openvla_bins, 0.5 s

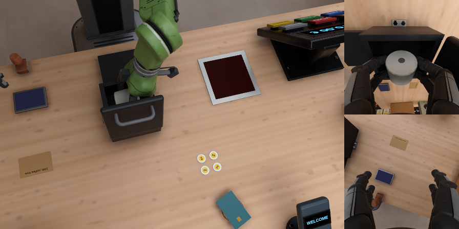R -456 -43 672, 11 56 82, -80 54 -27, 126, tips 18 -74 147, 18 74 147, -18 74 147, -18 -74 147. L -110 -39 788, -34 44 83, 26 89 -37, 54, tips 19 35 146, 18 -36 146, -18 -36 146, -18 35 146. Camera 827, 8 -33 -94

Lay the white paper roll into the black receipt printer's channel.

128 128 128 128 128 128 255 128 128 128 128 128 128 128 128 128 128 128 128 127 141 151 128 128 128 81 128 128 128 128 128 128 128 128 128 128 128 128
